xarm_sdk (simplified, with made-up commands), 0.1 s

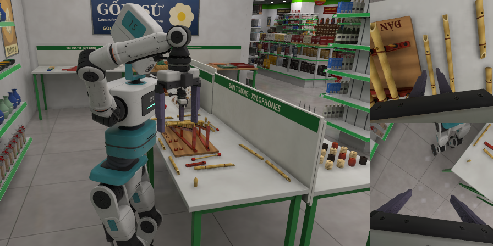R 420 -430 448, 0 0 -100, 50 87 0, 128. L 48 800 50, 0 0 -100, -54 84 0, 31. Base. Camera 688 -1266 739, -27 91 -31, 96 29 2
right.set_servo_cartesian([420.1, -429.5, 447.6, 179.8, -0.1, 150.1])
right.set_gripper_position(850)
left.set_servo_cartesian([48.2, 800.3, 50.4, -179.8, 0.0, -147.5])
left.set_gripper_position(205)
base.move(0.0, 0.0, 0.0)

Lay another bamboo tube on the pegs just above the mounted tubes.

left.set_servo_cartesian([51.2, 799.5, 42.9, -180.2, 0.0, -147.4])
